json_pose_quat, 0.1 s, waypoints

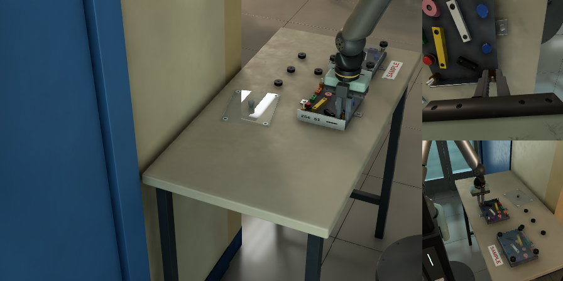R 122 -343 841, 0 0 -100, 1 100 0, 12. Camera 1689 48 1849, -73 -38 -57, -44 90 -3
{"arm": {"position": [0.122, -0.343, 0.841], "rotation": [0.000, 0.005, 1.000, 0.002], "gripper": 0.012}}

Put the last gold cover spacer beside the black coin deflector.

{"arm": {"position": [0.121, -0.343, 0.830], "rotation": [0.001, 0.005, 1.000, 0.001], "gripper": 0.000}}
